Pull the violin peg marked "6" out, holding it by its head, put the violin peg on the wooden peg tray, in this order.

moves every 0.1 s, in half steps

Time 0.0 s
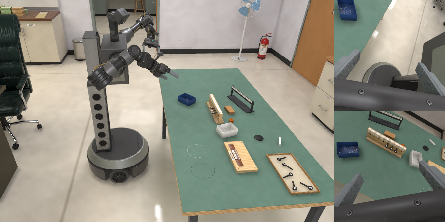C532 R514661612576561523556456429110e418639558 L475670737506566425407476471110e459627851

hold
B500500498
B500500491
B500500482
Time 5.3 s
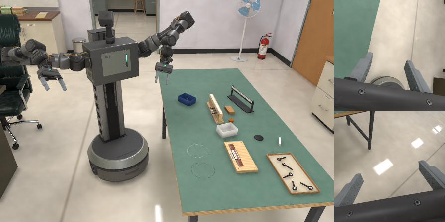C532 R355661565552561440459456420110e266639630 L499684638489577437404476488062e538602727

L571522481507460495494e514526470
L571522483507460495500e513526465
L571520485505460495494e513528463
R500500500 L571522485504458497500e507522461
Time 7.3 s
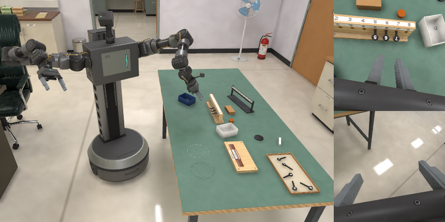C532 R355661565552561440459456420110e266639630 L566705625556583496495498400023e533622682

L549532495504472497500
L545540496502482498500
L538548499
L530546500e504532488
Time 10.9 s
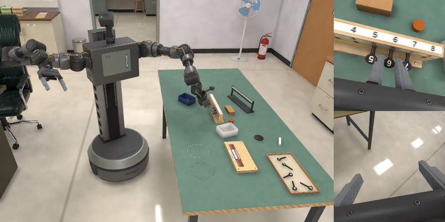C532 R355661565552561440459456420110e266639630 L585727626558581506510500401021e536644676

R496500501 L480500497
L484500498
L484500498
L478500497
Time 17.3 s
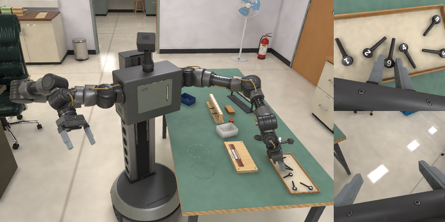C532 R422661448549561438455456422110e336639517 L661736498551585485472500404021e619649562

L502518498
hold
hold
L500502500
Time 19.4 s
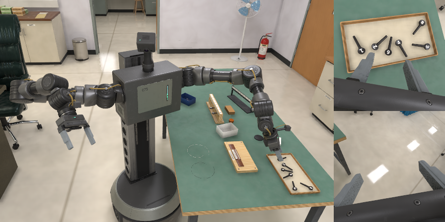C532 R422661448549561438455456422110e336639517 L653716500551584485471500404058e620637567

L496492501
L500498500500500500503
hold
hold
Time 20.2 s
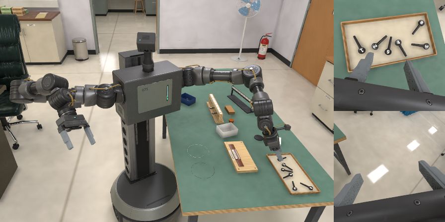C532 R422661448549561438455456422110e336639517 L653716500551584485471500404061e619636567

hold
hold
hold
hold
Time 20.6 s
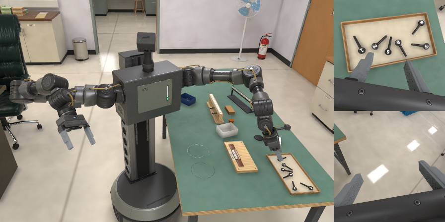C532 R422661448549561438455456422110e336639517 L653716500551584485471500404061e619636567

done
